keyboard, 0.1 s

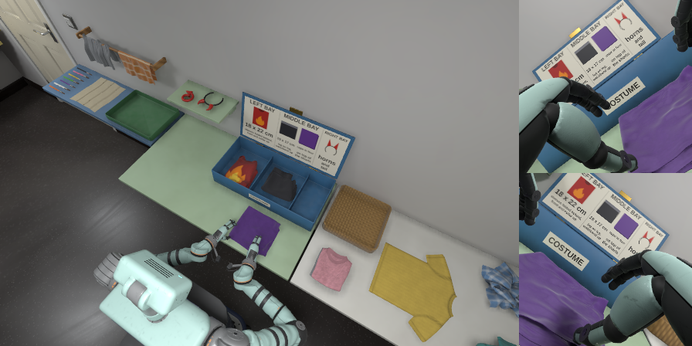R -14 1314 472, 12 77 62, 40 -61 68, 61, tips 13 3 104, 17 76 105, 3 76 105. L -128 1314 539, 48 77 42, -40 62 -68, 61, tips 12 -3 105, 18 -76 105, 3 -76 105. Base. Camera 1385, 0 83 56, 100 -1 0

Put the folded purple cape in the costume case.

R> a1 f1 s2 k3 j2 z6 L> a1 f1 s2 k3 j2 z7
